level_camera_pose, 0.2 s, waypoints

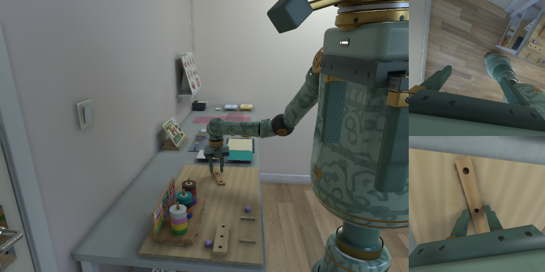R 42 572 1218, 0 100 0, 98 0 18, 37. L 152 111 274, 0 100 0, 1 0 100, 110. Base. Camera 611, -1 31 95, 100 3 0
R511643555500600500598500518037 L538528318500600500501500600110 B500500500

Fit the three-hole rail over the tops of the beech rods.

R511646554500600500598500518037
